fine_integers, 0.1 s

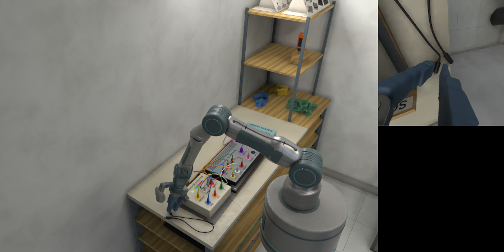R 641 10 34, 24 20 -95, 65 69 31, 16. Base. Camera 174 1082 1325, 26 -79 -55, -95 -30 -2
64059,1038,3395,11028,27525,4190,1632,0,0,0

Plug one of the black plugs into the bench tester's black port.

64158,1521,1872,10989,27546,4203,1632,8,18,2
